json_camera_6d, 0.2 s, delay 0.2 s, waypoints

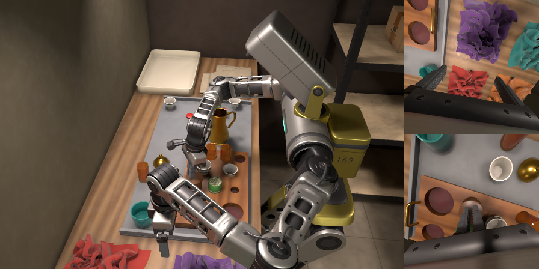R -41 141 1302, -13 79 59, -41 -59 70, 7. L -88 261 946, 0 76 65, -10 64 -76, 110. Base. Camera 1063, 0 -76 -65
{"right": {"position": [-0.041, 0.141, 1.302], "rotation": [-0.904, 0.153, -0.399, -0.408, -0.588, 0.699], "gripper": 0.007}, "left": {"position": [-0.088, 0.261, 0.946], "rotation": [0.995, 0.064, -0.077, -0.100, 0.644, -0.759], "gripper": 0.110}, "base": [0.000, 0.000, 0.000]}

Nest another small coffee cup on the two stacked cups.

{"right": {"position": [-0.111, 0.121, 1.325], "rotation": [-0.913, 0.228, -0.339, -0.407, -0.589, 0.699], "gripper": 0.079}, "left": {"position": [-0.088, 0.261, 0.946], "rotation": [0.995, 0.064, -0.078, -0.101, 0.644, -0.759], "gripper": 0.110}, "base": [-0.001, 0.000, 0.000]}
